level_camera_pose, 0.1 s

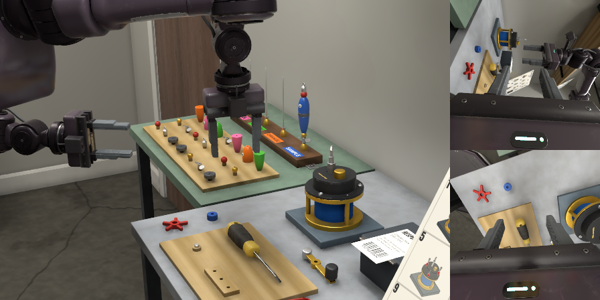R 1 526 1359, 1 100 0, 98 -1 20, 71. L -226 532 1442, 98 0 -19, 0 -100 0, 50. Base. Camera 693, -1 36 93, 100 4 0
R500631590501600500598499520071 L444633611598500481500400500050 B500500500

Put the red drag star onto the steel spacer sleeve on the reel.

R488636590500600500599500515071
